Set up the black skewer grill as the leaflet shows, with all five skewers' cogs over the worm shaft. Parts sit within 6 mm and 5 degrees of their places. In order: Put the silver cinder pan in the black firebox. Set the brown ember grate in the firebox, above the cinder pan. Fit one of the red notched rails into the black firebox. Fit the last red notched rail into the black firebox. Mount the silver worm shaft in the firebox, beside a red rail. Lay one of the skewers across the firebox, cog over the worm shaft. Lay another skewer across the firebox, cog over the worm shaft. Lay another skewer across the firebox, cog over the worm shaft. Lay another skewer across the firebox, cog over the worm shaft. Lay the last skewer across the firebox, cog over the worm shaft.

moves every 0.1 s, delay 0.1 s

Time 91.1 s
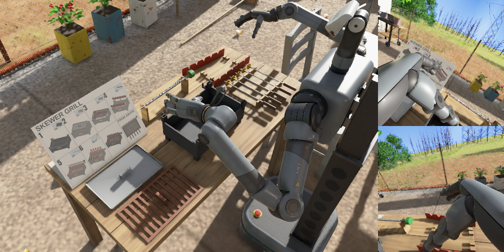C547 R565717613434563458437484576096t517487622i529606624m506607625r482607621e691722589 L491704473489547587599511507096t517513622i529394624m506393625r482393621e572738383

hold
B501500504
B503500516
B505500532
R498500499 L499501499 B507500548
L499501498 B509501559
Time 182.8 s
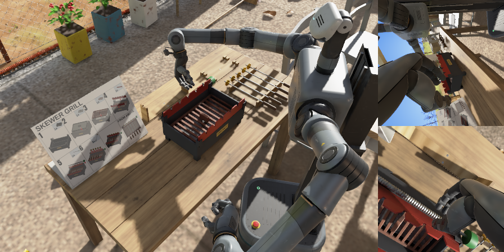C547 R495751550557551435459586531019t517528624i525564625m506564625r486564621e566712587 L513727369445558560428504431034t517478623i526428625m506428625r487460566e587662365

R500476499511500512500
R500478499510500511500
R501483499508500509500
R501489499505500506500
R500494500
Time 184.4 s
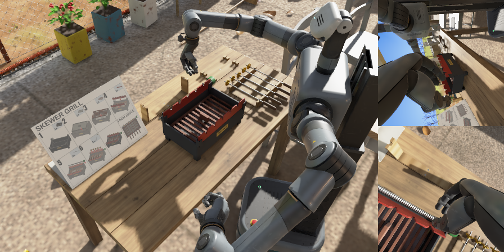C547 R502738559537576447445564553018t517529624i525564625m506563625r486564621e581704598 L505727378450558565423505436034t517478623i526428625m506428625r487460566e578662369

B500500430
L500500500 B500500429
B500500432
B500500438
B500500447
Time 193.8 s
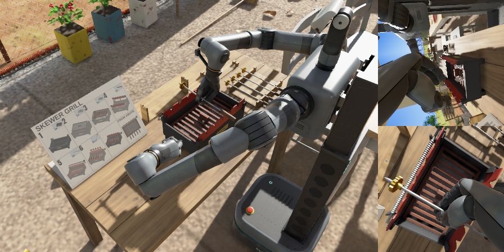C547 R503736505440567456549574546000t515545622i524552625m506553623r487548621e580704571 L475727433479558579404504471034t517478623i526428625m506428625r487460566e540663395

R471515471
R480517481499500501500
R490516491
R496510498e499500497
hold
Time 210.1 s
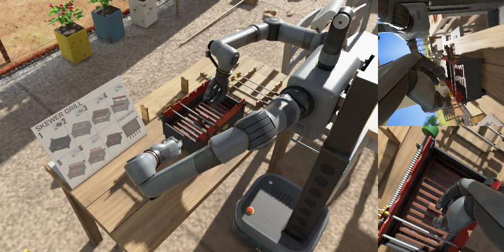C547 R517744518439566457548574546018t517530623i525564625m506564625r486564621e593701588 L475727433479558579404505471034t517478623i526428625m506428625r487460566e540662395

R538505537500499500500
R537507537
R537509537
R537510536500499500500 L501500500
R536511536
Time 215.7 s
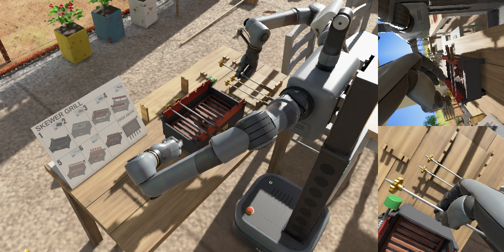C547 R550743555440567455546574548000t516543622i524552624m506550624r487547620e644697608 L475727433479558579404504471034t517478623i526428625m506428625r487460566e540663396

R464490464500501500500
R464491463499501500500
R464493463499501500500
R464495464
R464498464500501500500
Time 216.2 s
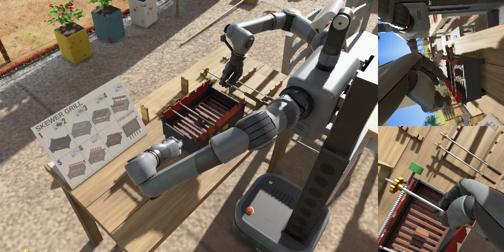C547 R530738535440567456548574547000t516544622i524552624m506550624r487547620e613699601 L475727433479558579404504471034t517478623i526428625m506428625r487460566e540663396

R464500464499501500500
R465504465
R467508468
R474512475500501500500
R484514484
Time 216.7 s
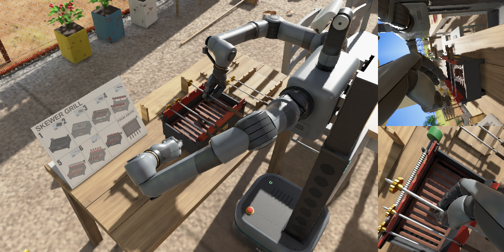C547 R511741515440567456549574546000t516544622i524552624m506550624r487547620e590698585 L475727433479558579404504471034t517478623i526428625m506428625r487460566e540663396

R492512493
hold
hold
hold
R500500500
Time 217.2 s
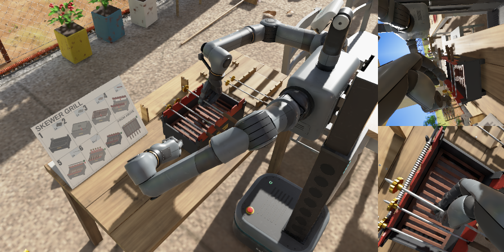C547 R508745512440567457549574546000t516544622i524552624m506550624r487547620e586700580 L476727433479558579404504471034t517478623i526428625m506428625r487460566e540663396

R500503500499499500500
R500508501499496500500
R500512502500496500500
R500515501500497500500
R500515499
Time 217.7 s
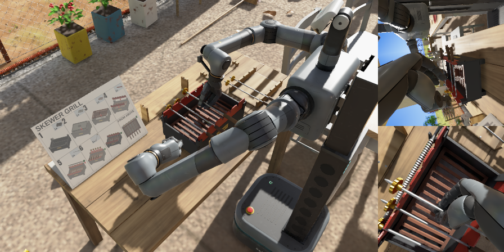C547 R508749513442567454547574548000t516544622i524552624m506550624r487547620e586702581 L475727433479558579404504471034t517478623i526428625m506428625r487460566e540663396

R501512500
R501509500
R501508500
R500506500
R500502501
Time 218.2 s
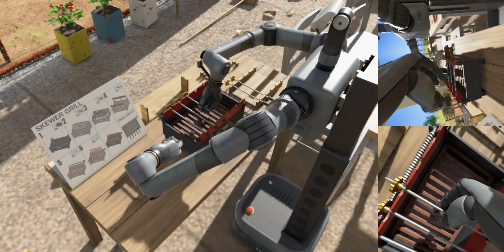C547 R508755512442567453547574548000t516544622i524552624m506550624r487547620e587705581 L475727433479558579404504471034t517478623i526428625m506428625r487460566e540663396

hold
hold
hold
Rt502512495i499491496m500497498r500501500
Rt502502499i500500499m500504500r500504500
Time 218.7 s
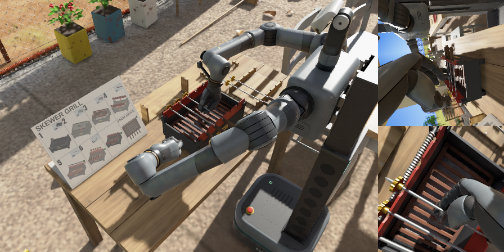C547 R508755513442567453547574548000t516544622i524552624m506550624r487547620e587705581 L475727433479558579404504471034t517478623i526428625m506428625r487460566e540663396

Rt501490501i501510501m500511500r499514502
Rt501486502i501512501m500509500r499512501
Rm500510501r499508500
Rr499507500
hold
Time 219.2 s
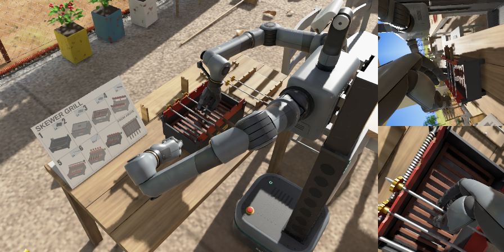C547 R508755513442567453547574548015t517531624i525563625m506562624r486559620e587705581 L475727433479558579404504471034t517478623i526428625m506428625r487460566e540663396

hold
hold
hold
R503497502
R508492506
R511487509
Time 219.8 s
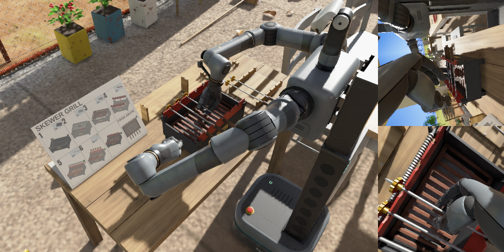C547 R509754513442567453547574548018t517530624i525564625m506564625r486564621e587705581 L475727433479558579404505471034t517478623i526428625m506428625r487460566e540663396

R512485509
R515484512
R520482518
R527484524
R534489531
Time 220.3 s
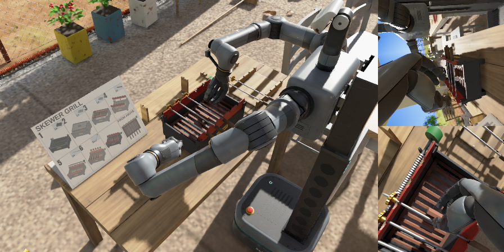C547 R518745521442567453546574548018t517530624i525564625m506564625r486564621e594701589 L475727433479558579404505471034t517478623i526428625m506428625r487460566e540663396

R538496535500500500500
R539502536
R538507536
R537510536501500500500
R537512536
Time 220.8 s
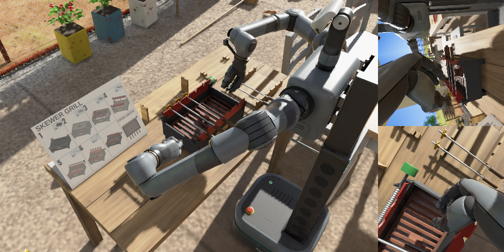C547 R538745540441566453546575548018t517530624i525564625m506564625r486564621e618700603 L475727433479558579404505471034t517478623i526428625m506428625r487460566e540663396

R537514536
R536516535500499501500
R536517535501499501500
R536519535
R535520535
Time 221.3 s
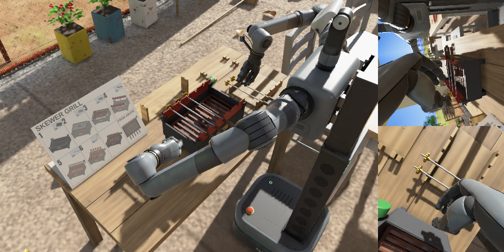C547 R558754560441566454545575549018t517530624i525564625m506564625r486564621e650698608 L476727433479558579404505471034t517478623i526428625m506428625r487460566e540663396

R534522534
R533524534501500500500
R531526532
R529528530
R521527523500501501500
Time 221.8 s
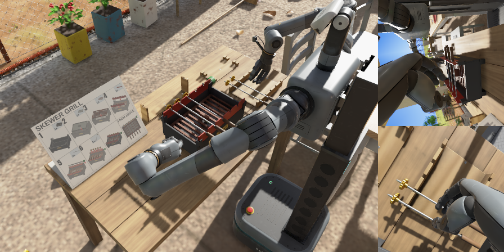C547 R576767579441566454544574550018t517530624i525564625m506564625r486564621e674689601 L476727433479558579404504471034t517478623i526428625m506428625r487460566e540663396

R509523512
R500516504501500500500
R498508500
hold
R501499500
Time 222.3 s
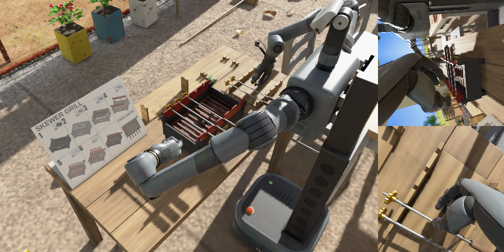C547 R579776583440566455544575550018t517530624i525564625m506564625r486564621e677690600 L475727433479558579404504471034t517478623i526428625m506428625r487460566e540663396

hold
hold
R493505496
R487509492500501500500
R485511490e485516508
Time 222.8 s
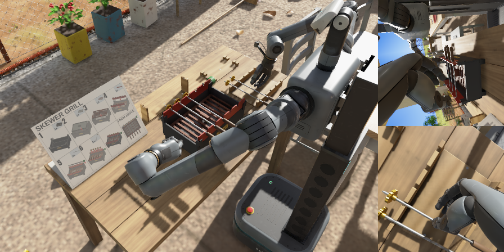C547 R578777582440566455544575550018t517530624i525564625m506564625r486564621e676691600 L476727433479558579404504471034t517478623i526428625m506428625r487460566e540663396

R487511490e484513508
R489509491e487513505
R492506493
R496504497
R499501499
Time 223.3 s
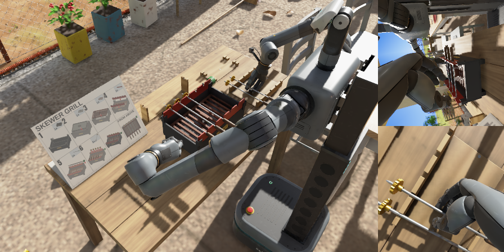C547 R572782578440566455544574550018t517530624i525564625m506563624r486564621e669698604 L476727433479558579404504471034t517478623i526428625m506428625r487460566e540663395

Rm500502500
hold
Rt500504500i500495500m500498501r500497500
Rt500506500i499493500m500497501r500495500
Ri499493500m500496501r500495500
Rt500506500i499492499m500494500r500495500
Rt500505500i499493499m500494500r500495500
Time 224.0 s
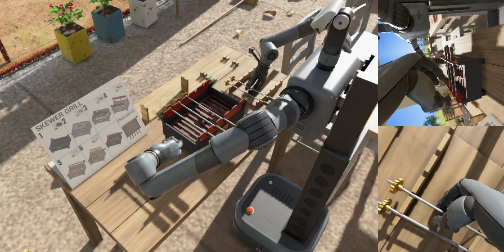C547 R572782578440566455545574550008t517534624i524558625m506560625r486560621e669699604 L476727433479558579404504471034t517478623i526428625m506428625r487460566e540663396

Rt500505500m500494500r500495500
R500499500t500505500i500499500m500495500r500495500
R500493500t500504498i500497499m500499499r501493500
R499486500t501510496i499493497m500499498
R498481499t502516492i499489495m500497497
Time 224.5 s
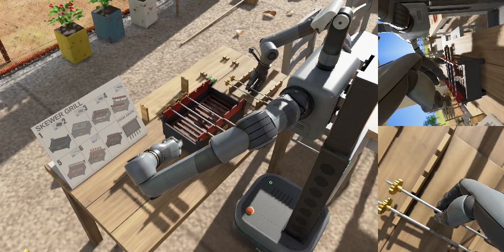C547 R572781578440566455545574550000t517540624i524554625m506552625r487553621e669698604 L475727433479558579404504471034t517478623i526428625m506428625r487460566e540663395

R496477496t502516493i499489495r500495498
R490471489499500499500t502515494i499489496
R482466482m500497499
R476466476
R472468472500501500500i499488495
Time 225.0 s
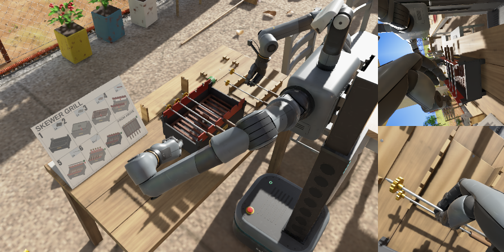C547 R567767573440566455545574549000t516544622i524552625m506552623r487547620e666695605 L476727433479558579404504471034t517478623i526428625m506428625r487460566e540663396

R470470470t503515494m500496498
R470471470499501499500
R470473470e451502503
R469475469499501500500
R468477467
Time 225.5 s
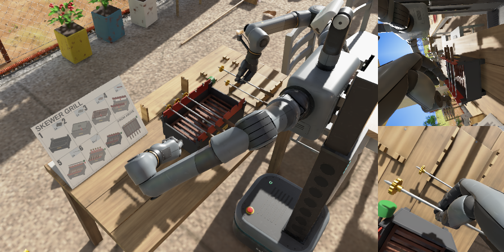C547 R551751557440567455547574548000t516544622i524552625m506551623r487547620e643699608 L476727433479558579404504471034t517478623i526428625m506428625r487460566e540662395

R467479467499501500500
R467481467
R466483466i499488495
R466486465500501500500r500500501
R466491466
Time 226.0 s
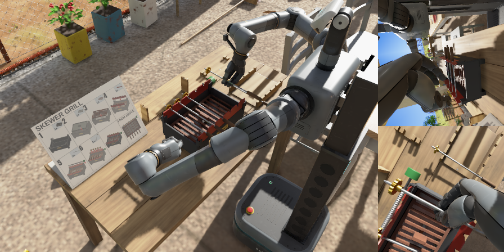C547 R533740539440566456548574547000t516544622i524552625m506551623r487547620e615698602 L475727433479558579404504471034t517478623i526428625m506428625r487460566e540662395

R468502468499501500500r500499500
R473511473r500498499
R483516483
R493517493
R499511499
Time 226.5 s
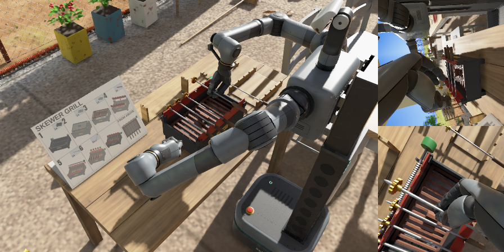C547 R518742523440567456549574546000t516544622i524552625m506551623r487547621e596699591 L475727433479558579404504471034t517478623i526428625m506428625r487460566e540662395

hold
hold
hold
R500506500500498499500
R500513501501497499500
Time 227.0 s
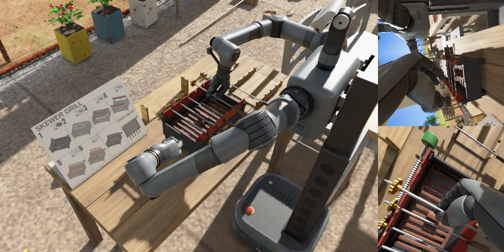C547 R517745522439566456549575545000t516544622i524552625m506551623r487547621e595700590 L475727433479558579404504471034t517478623i526428625m506428625r487460566e540663395

R500515500501497500500
R501514499
R501512500
R501510500
R500508500
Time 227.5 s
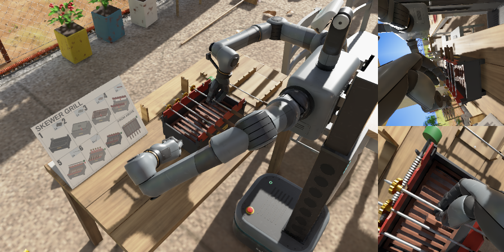C547 R517752522442567454547574548000t516544622i524552625m506551623r487547621e596703590 L475727433479558579404504471034t517478623i526428625m506428625r487460566e540663395

R500507500
R500504500
hold
Rr500501500
R501500501
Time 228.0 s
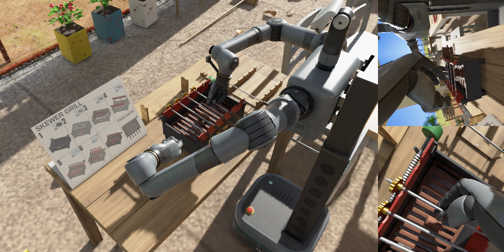C547 R517755522442567454547574548000t516544622i524552625m506551623r487547621e596705590 L475727433479558579404504471034t517478623i526428625m506428625r487460566e540663395

Rt502511496i499490496m500497499r500500501
Rt501504499i500497499m500499500r500499500
Rt500499500i500501500m500501500r500499500
Rt500499500i500501500r500501499
Rt500499500i500502500m500502500r500503500
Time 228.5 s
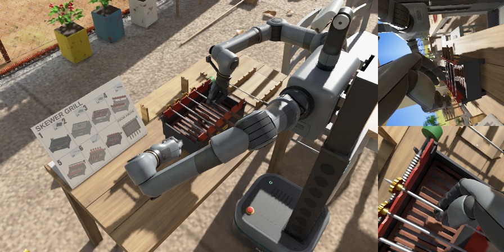C547 R517755523442567454547574548000t516543623i524553625m506552624r487547621e596705590 L475727433479558579404504471034t517478623i526428625m506428625r487460566e540663395

Rt500498500i500502500m500503500r500504500
Rt500492500i501508499m500508500r499510500
Rt501489501i501509500m500510501r499515501
Ri501508500r499512500
Rt501494501r499508500
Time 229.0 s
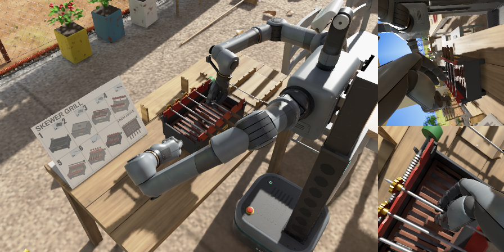C547 R517755523442567454547574548007t516536623i525560624m506559624r487557621e596705590 L475727433479558579404504471034t517478623i526428625m506428625r487460566e540663395

hold
Rt500498500m500501500
R501499500
R505494503
R509489507
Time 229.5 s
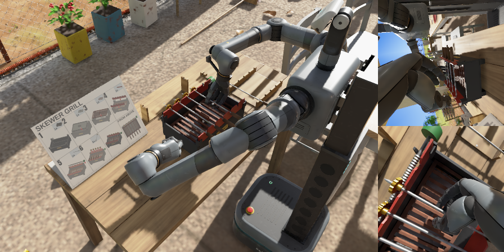C547 R518755523442567454547574548018t517530624i525564625m506564625r486564621e596705590 L475727433479558579404504471034t517478623i526428625m506428625r487460566e540663395

R512486509
R514485510
R518486516
R524489521
R531496528
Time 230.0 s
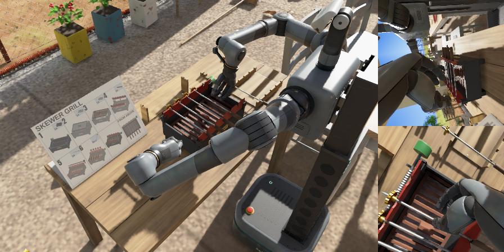C547 R526747529441567454547574548018t517529624i525564625m506564625r486564621e603701596 L475727433479558579404505471034t517478623i526428625m506428625r487460566e540663395

R536503533
R538509535501499500500
R537512535
R536515534
R535517534500500500500
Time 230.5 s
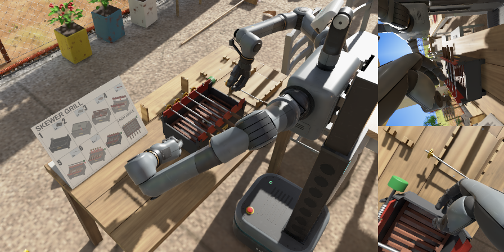C547 R545751548441567455547574549018t517529624i525564625m506564625r486564621e628700606 L476727433479558579404505471034t517478623i526428625m506428625r487460566e540663396

R535519533500500501500
R535521533501499501500
R534523533
R532525532
R528528529500500500500
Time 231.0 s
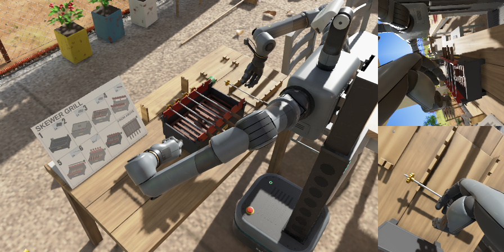C547 R564762566441567455545574550018t517529624i525564625m506564625r486564621e658696607 L476727433479558579404504471034t517478623i526428625m506428625r487460566e540663395

R523529525
R513526515501500500500
R502520505
R498512500
R498504499500500500500
